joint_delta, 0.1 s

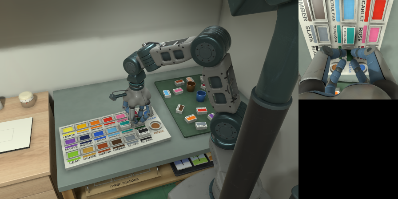R joints 23 -60 16 108 0 56 83, 503 156 54, 0 0 -100, 69 -72 0, 24, tips 0 -21 157, 23 0 157, 0 22 157, -21 0 157. Torso joints 530. Base. Camera -250 427 774, 72 -31 -62, -39 -92 0

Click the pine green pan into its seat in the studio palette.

R500502521507499473498490t500503499i495500498m500495498r505500498 B500500500
